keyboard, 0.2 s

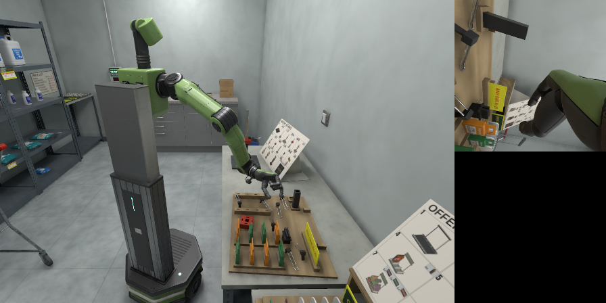R 212 577 816, 6 27 -96, 98 -21 1, 20, tips 15 22 125, 15 71 126, 6 44 74, -10 40 66. Base. Camera 1579, 0 42 91, 100 -1 0

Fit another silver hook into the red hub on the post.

> f40 w1 i6 j4 x1
